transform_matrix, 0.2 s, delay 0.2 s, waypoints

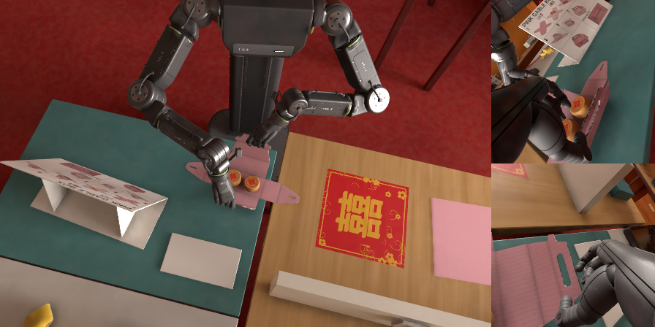R 561 -100 114, -15 -6 -99, 91 39 -16, 23, tips 13 14 91, 13 64 92, 5 36 63, -8 34 56, -18 33 50. L 358 -1 114, 8 -12 -99, -59 79 -14, 24, tips 14 -14 91, 14 -64 91, 5 -37 63, -8 -34 56, -18 -33 50. Base. Camera 1036 -88 1332, -44 3 -90, -2 100 5
right matrix: -0.391 0.908 -0.148 0.561 0.920 0.387 -0.059 -0.100 0.004 -0.159 -0.987 0.114; gripper: 0.023; thumb: 0.013 0.014 0.091; index: 0.013 0.064 0.092; middle: 0.005 0.036 0.063; ring: -0.008 0.034 0.056; little: -0.018 0.033 0.050
left matrix: -0.800 -0.595 0.081 0.358 -0.600 0.791 -0.120 -0.001 0.007 -0.145 -0.989 0.114; gripper: 0.024; thumb: 0.014 -0.014 0.091; index: 0.014 -0.064 0.091; middle: 0.005 -0.037 0.063; ring: -0.008 -0.034 0.056; little: -0.018 -0.033 0.050
base: 0.000 0.000 0.000

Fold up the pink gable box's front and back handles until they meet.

right matrix: -0.337 0.923 -0.187 0.517 0.933 0.354 0.064 -0.087 0.125 -0.153 -0.980 0.135; gripper: 0.022; index: 0.014 0.063 0.092; middle: 0.005 0.036 0.062; little: -0.018 0.033 0.049
left matrix: -0.721 -0.687 0.097 0.398 -0.681 0.675 -0.283 -0.008 0.128 -0.270 -0.954 0.135; gripper: 0.032; thumb: 0.011 -0.006 0.094; index: 0.013 -0.072 0.095; middle: 0.006 -0.037 0.062; little: -0.018 -0.032 0.051
base: 0.000 0.001 0.001
